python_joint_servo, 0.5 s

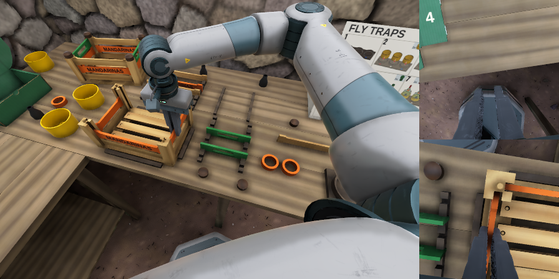R joints 91 22 -93 112 -91 87 125, 513 -33 86, 0 -1 -100, 57 82 -1, 7. L joints 113 84 -92 132 -74 104 -75, 382 438 218, 0 0 -100, 82 -57 0, 18. Torso joints 684. Base. Head -18 54. Camera 124 -21 559, 55 -19 -81, -32 -95 0
right.servo_j([1.585, 0.385, -1.627, 1.963, -1.581, 1.524, 2.182])
right.gripper.move(0.007)
left.servo_j([1.975, 1.466, -1.607, 2.296, -1.296, 1.810, -1.317])
left.gripper.move(0.018)
torso.move(0.684)
base.move(0.000, 0.000, 0.000)
head.move(-0.323, 0.948)

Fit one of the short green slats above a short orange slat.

right.servo_j([1.566, 0.383, -1.643, 1.959, -1.606, 1.509, 2.181])
right.gripper.move(0.018)
left.servo_j([1.974, 1.467, -1.607, 2.297, -1.298, 1.809, -1.317])
